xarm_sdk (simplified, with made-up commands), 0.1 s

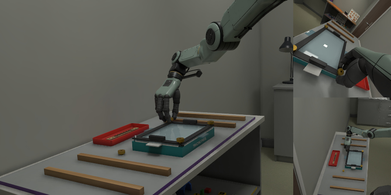R 492 -464 80, 0 1 -100, 48 87 1, 31, tips 20 31 149, 31 81 150, 9 82 150, -13 49 79. Base. Camera 274 880 370, 23 -96 -15, -97 -22 -6
arm.set_servo_cartesian([491.5, -463.9, 79.8, 179.6, 0.0, 151.0])
arm.set_gripper_position(232)
arm.move_thumb(19.6, 31.0, 148.7)
arm.move_index(31.3, 81.2, 149.7)
arm.move_middle(8.5, 81.8, 149.5)
arm.move_ring(-13.4, 48.7, 79.5)
base.move(0.0, 0.0, 0.0)

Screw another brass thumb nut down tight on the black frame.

arm.set_servo_cartesian([491.8, -464.7, 79.0, 180.0, 0.2, 150.5])
arm.set_gripper_position(209)
arm.move_thumb(19.6, 34.0, 148.7)
arm.move_index(30.2, 79.3, 149.7)
arm.move_middle(8.5, 79.9, 149.6)
arm.move_ring(-13.4, 48.0, 79.0)
base.move(0.1, 0.0, 0.0)
